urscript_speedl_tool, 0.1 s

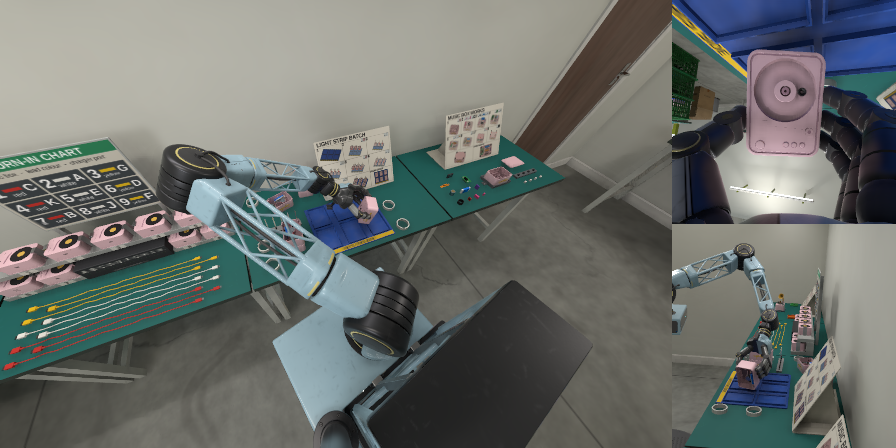R 133 777 682, 76 65 6, -8 0 100, 76, tips 0 -51 176, 30 49 178, 0 49 178, -30 49 178. Camera 1695, 0 80 60, 100 0 0

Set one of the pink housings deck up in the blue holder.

speedl(in_tool([0.042, 0.012, -0.076, 0.32, 0.53, 0.36]), a=5)
rq_move(152)
set_thumb([0.000, 0.000, 0.000])
set_index([0.000, 0.000, 0.000])
set_middle([0.000, 0.000, 0.000])
set_ring([0.000, 0.000, 0.000])
